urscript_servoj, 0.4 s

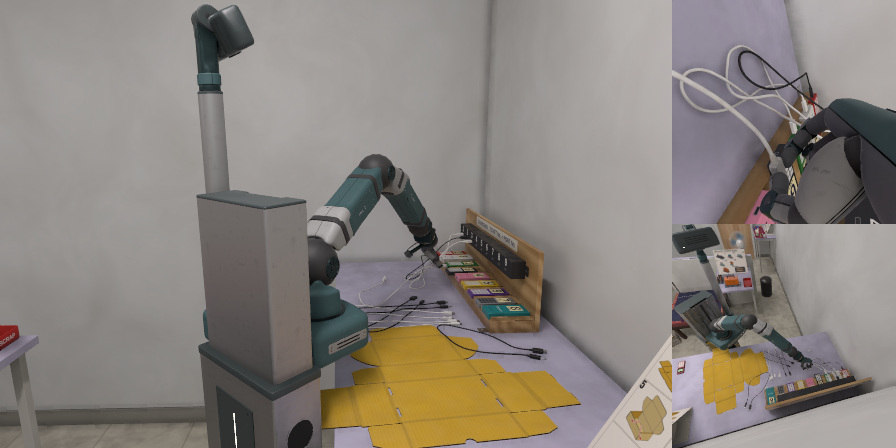R joints -13 53 76 2 -48, 789 151 89, 43 -36 -83, 65 76 0, 3, tips 19 34 106, 19 58 108, 6 46 62. Torso joints 590. Base. Camera -574 -739 580, 68 71 -20, 72 -70 -3
servoj([-0.2241, 0.9274, 1.3334, 0.0297, -0.8384])
rq_move(248)
set_thumb([0.019, 0.034, 0.106])
set_index([0.019, 0.058, 0.108])
set_middle([0.006, 0.046, 0.062])
set_torso([0.590])
set_base([0.000, 0.000, 0.0000])

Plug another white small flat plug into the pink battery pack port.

servoj([-0.2026, 0.9598, 1.2842, 0.0427, -0.8456])
rq_move(255)
set_thumb([0.019, 0.042, 0.103])
set_index([0.020, 0.048, 0.103])
set_middle([0.006, 0.046, 0.063])
set_base([0.000, 0.000, -0.0002])
